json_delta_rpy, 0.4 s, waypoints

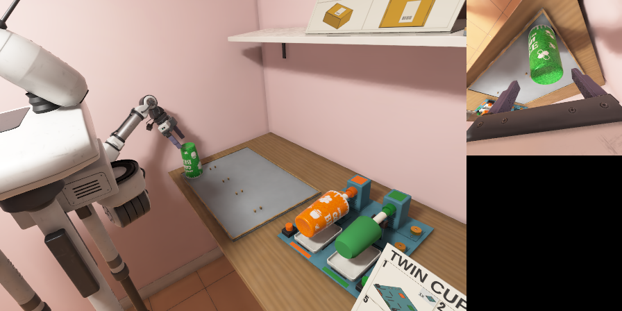R 543 459 1005, 38 -19 -91, 44 90 0, 100. Base. Camera 271 -697 1508, 37 80 -48, 86 -48 -15

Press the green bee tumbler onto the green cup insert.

{"arm": {"position": {"x": 0.3, "y": 6.8, "z": -3.8}, "rotation": {"roll": 0.4, "pitch": 0.0, "yaw": -0.1}}, "base": {"forward": 0.2, "left": 0.0, "turn_left": 0.0}}
